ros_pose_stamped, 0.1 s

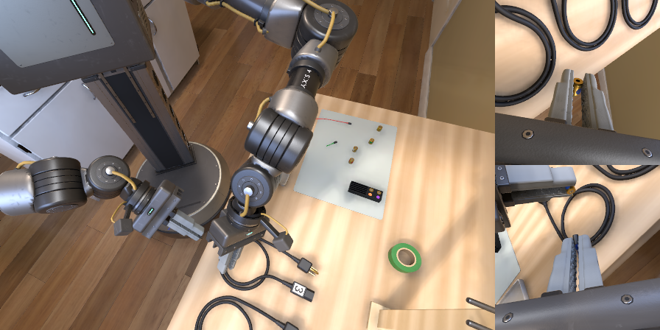R 549 169 100, 56 60 -58, 36 -80 -48, 5. L 630 216 94, 40 -47 -78, 24 -77 59, 11. Camera 734 273 636, -50 8 -86, 28 96 -8
right_pose: {position: {x: 0.5486, y: 0.1689, z: 0.0997}, orientation: {x: -0.885, y: -0.083, z: -0.343, w: 0.305}}
right_gripper: {position: 0.0050}
left_pose: {position: {x: 0.6305, y: 0.2160, z: 0.0939}, orientation: {x: 0.927, y: 0.179, z: 0.161, w: 0.287}}
left_gripper: {position: 0.0106}

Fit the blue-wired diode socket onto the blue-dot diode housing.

right_pose: {position: {x: 0.5544, y: 0.1678, z: 0.0945}, orientation: {x: -0.876, y: -0.135, z: -0.384, w: 0.257}}
right_gripper: {position: 0.0005}
left_pose: {position: {x: 0.6304, y: 0.2161, z: 0.0938}, orientation: {x: 0.927, y: 0.179, z: 0.160, w: 0.287}}
left_gripper: {position: 0.0000}
